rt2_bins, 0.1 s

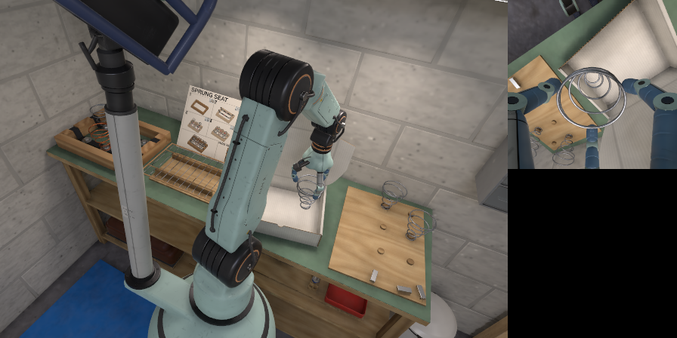R 383 -94 1026, 0 -1 -100, 85 52 0, 88, tips 0 -54 147, 45 26 147, -44 25 147. Base. Camera -357 -173 1715, 69 27 -67, 42 -90 7

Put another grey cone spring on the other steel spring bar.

0 127 146 131 128 128 128 123 128 128 128 128 128 128 128 128 128 128 128 128
